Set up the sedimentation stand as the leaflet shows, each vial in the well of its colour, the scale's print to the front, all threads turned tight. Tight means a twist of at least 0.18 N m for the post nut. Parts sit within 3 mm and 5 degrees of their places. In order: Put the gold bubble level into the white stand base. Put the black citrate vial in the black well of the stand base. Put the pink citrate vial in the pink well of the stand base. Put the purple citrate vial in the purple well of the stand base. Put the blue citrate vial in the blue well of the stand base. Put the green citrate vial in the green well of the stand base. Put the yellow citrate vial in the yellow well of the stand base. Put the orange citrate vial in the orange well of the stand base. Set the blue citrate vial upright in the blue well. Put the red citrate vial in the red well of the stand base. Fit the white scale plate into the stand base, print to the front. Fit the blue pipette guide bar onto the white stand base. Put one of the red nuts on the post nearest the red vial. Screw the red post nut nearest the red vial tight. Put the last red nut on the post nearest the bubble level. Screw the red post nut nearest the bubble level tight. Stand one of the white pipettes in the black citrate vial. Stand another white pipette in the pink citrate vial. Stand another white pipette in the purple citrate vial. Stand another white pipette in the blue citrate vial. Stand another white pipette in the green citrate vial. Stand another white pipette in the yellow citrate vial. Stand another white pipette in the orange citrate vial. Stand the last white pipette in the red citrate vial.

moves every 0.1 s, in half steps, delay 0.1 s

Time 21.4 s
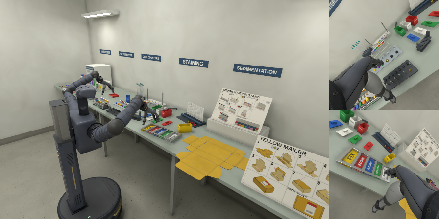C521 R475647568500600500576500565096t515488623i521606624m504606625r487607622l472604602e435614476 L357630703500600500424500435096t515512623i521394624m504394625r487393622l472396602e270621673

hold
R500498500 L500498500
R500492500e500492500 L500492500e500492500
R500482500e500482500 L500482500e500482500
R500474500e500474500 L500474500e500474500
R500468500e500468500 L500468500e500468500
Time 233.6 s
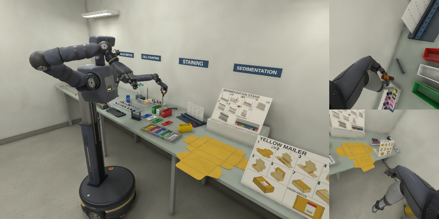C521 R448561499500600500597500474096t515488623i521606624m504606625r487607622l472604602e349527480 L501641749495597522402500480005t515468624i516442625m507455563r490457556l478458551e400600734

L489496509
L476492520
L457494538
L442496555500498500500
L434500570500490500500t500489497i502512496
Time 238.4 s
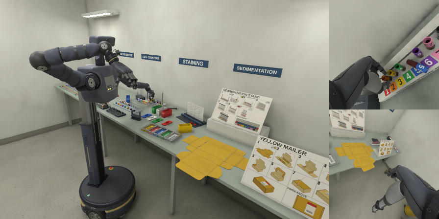C521 R448560499500600500597500474096t515488623i521606624m504606625r487607622l472604602e349527480 L460681816483597516431499428015t515474625i515434626m507456567r490459560l478459554e410610728

Lm499499504r500501505
Lm500500502r500500502l500500502
L500496500m500500502r500500502
L500484500m500500502l501500502
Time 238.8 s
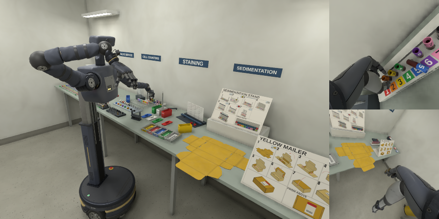C521 R448560499500600500597500474096t515488623i521606624m504606625r487607622l472604602e349527480 L460681816483597516431499428015t515474625i515432626m506456571r490460565l478461557e410610728

L500468498500498500500m500500502
L500450496502494496500m500500502l501500501
L499438492501488492500l500500501
L500434480503480488500
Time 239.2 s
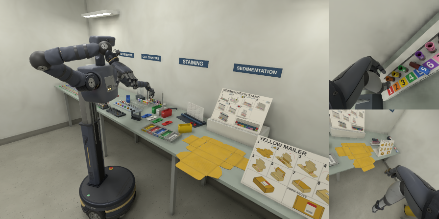C521 R448560499500600500597500474096t515488623i521606624m504606625r487607622l472604602e349527480 L460673816484597516433501426015t515474625i515432626m506456573r490460566l479461559e401608730

L501434468505474484500e434504498
L501438464506470481500
L499444462506468479500
L497450462504468480500
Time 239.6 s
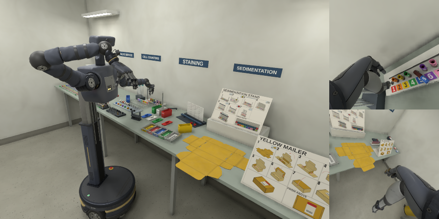C521 R448560499500600500597500474096t515488623i521606624m504606625r487607622l472604602e349527480 L461659809493598518450512415015t515474625i515432626m506456574r490460566l478461559e389611727

L493454462504470482500
L491456465504470482500
L487458465504468480500
L483458467506468479500
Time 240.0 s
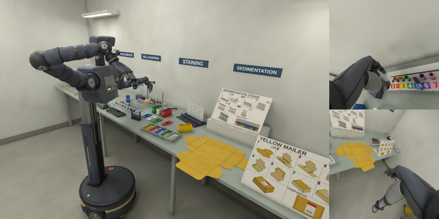C521 R448560499500600500597500474096t515488623i521606624m504606625r487607622l472604602e349527480 L459649801503598521473521406015t515474625i515432626m506456574r490460566l478461559e384618722

L478458472506470481500
L474458474504470482500
L470460476504468482500e491520483
L468462479504468482500e491518483
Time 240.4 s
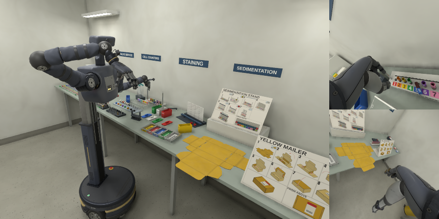C521 R448561499500600500597500474096t515488623i521606624m504606625r487607622l472604602e349527480 L454640795512595528499528404015t515474625i515432626m506456574r490460566l478461559e381624717

L466460481504470482500
L464458481504470482500
L460460483504468482500
L458458483506468479500
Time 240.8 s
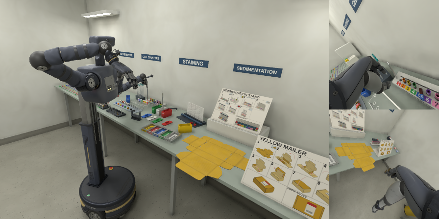C521 R448560499500600500597500474096t515488623i521606624m504606625r487607622l472604602e349527480 L447631791518592535525530408015t515474625i515432626m506456574r490460566l478461559e381628713

L454456482506470481500
L452454480504472482500e497508490
L454456480505472484500
L462462481503478488500
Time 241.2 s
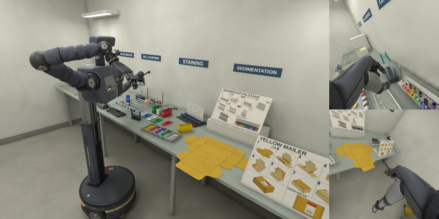C521 R448561499500600500597500474096t515488623i521606624m504606625r487607622l472604602e349527480 L437621788523587543549528418015t515474625i515432626m506456574r490460566l478461559e380631710

L475472484501488492500
L487486493
L496498498500498500500
hold
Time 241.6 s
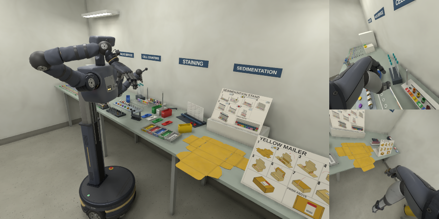C521 R448561499500600500597500474096t515488623i521606624m504606625r487607622l472604602e349527480 L432616785524585546557526422015t515474625i515432626m506456574r490460566l478461559e381631709

hold
hold
B500500492
B500500479
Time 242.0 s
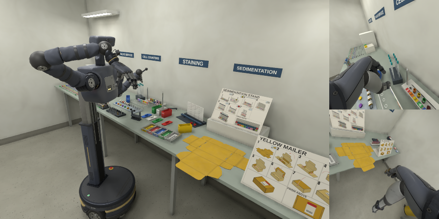C521 R447560499500600500596500473096t515488623i521606624m504606625r487607622l472604602e348527480 L433616785524585546557526422015t515474625i515432626m506456574r490460566l478461559e381631709

R498500498 L502498498 B500500463
L502498498 B500500449
L502498498 B500500438
R498500498 L502500498 B500500431
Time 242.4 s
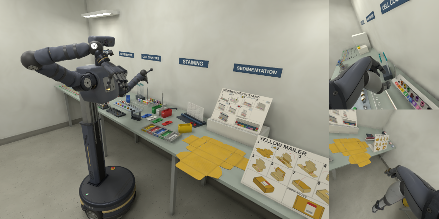C521 R431561488500600500592500460096t515488623i521606624m504606625r487607622l472604602e330527484 L458616774530585543546526415015t515474625i515432626m506456574r490460566l478461559e396631706

L502500498 B500500428
R498500500 B500500428
B500500430
B500500436
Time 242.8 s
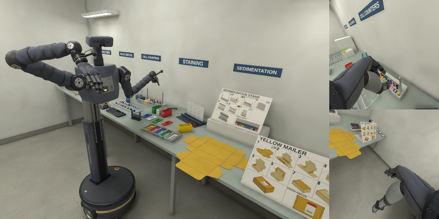C521 R404561477500600500581500441096t515488623i521606624m504606625r487607622l472604602e305528495 L492616750538585535527526407015t515474625i515432626m506456574r490460566l478461559e417631698

B500500445
B500500458
R502500502 L498500502 B500500472
R504500502 L498500504 B500500487
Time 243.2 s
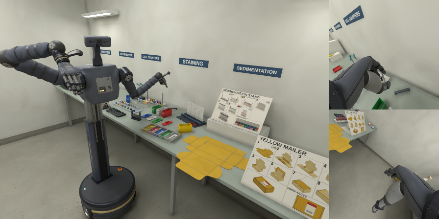C521 R386561474500600500572500431096t515488623i521606624m504606625r487607622l472604602e290528504 L510616732543585530514526405015t515474625i515432626m506456574r490460566l478461559e429631690

L498502504 B507500497
B521500501
R506500496 L504500498 B537500501
B548500501
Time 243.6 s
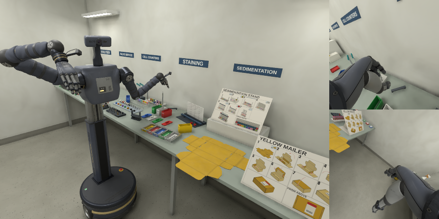C521 R388560471501600499572499431096t515488623i521606624m504606625r487607622l472604602e292528502 L513616729543585529514526404015t515474625i515432626m506456574r490460566l478461559e431631687

B553500501
B550500501
B541500500
B527500500
